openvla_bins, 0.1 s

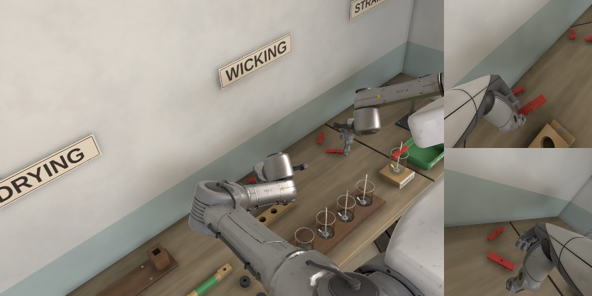R 452 -14 1474, -6 71 71, 23 -68 70, 69, tips 12 8 134, 25 93 135, 7 94 135, -11 94 131. L 163 136 1366, 13 73 67, 37 59 -72, 3, tips 16 -36 134, 17 -63 136, 7 -48 72, -11 -44 64. Base. Camera 1040, -14 -76 -64

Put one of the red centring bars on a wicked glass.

128 128 128 128 128 128 171 128 128 128 128 128 128 128 128 128 128 128 128 140 125 113 127 125 126 1 128 128 128 128 128 128 128 128 127 128 128 127 128 128 128
